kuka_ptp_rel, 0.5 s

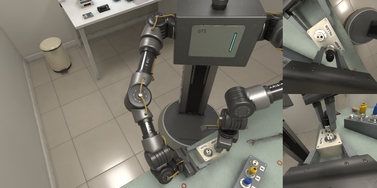R joints 76 12 -110 47 -34 78 -150, 543 -27 33, -52 81 -26, 84 54 0, 70. L joints 102 4 -111 92 -70 11 77, 509 38 71, 0 0 -100, -98 20 0, 37. Torso joints 675. Base. Camera 911 -179 885, -62 -15 -77, -14 99 -8

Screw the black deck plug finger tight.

R: PTP_REL {A1 -0.01, A2 -0.02, A3 -0.02, A4 -0.05, A5 0.01, A6 0.04, A7 0.00}
R: GRIP(59.6)
L: PTP_REL {A1 0.40, A2 -0.13, A3 -0.85, A4 -0.22, A5 0.96, A6 0.74, A7 24.70}
